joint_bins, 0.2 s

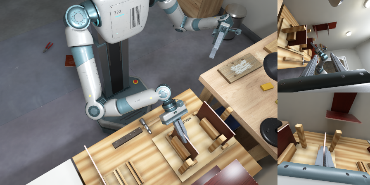R joints 43 16 -57 106 -2 -85 -122, 731 -41 966, 82 1 -57, 1 -100 0, 5. L joints -7 31 34 123 -66 72 -139, 464 323 1129, 53 -85 0, 0 0 100, 57. Torso joints 783. Base. Camera 897 -455 1987, -43 31 -85, 54 84 3

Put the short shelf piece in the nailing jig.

128 128 128 128 128 128 128 84 128 128 128 128 128 128 128 113 128 128 128 128
